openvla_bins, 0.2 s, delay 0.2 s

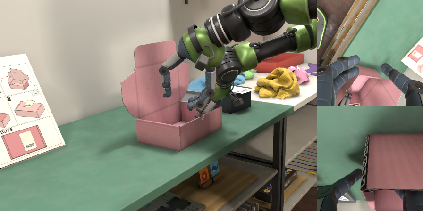R 151 35 1159, -32 76 56, -58 31 -75, 25, tips 0 -21 145, 12 22 147, -12 21 146. L 46 -20 753, -33 81 49, -92 -38 0, 38, tips 0 28 146, 12 -27 147, -12 -27 146. Base. Camera 1189, -6 -96 -26

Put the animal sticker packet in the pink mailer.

127 106 122 128 128 128 54 128 128 128 128 128 128 128 128 128 128 128 128 128 128 128 76 128 128 128 128 128 128 128 128 128 128 128 128
